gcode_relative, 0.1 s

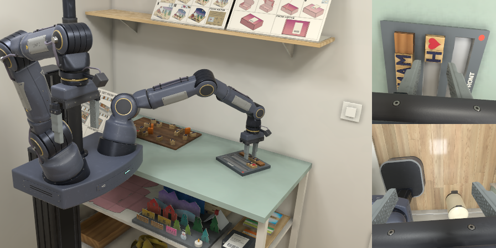R 388 -402 501, 0 0 -100, 0 -100 0, 110. L 476 610 65, 0 0 -100, -44 -90 0, 38. Base. Camera 1079 -1089 892, -46 81 -36, 86 51 5

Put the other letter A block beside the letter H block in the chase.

T2 G91 G1 X-22.1 Y6.2 Z2.6 A0.0 B0.0 C1.2 S37.9
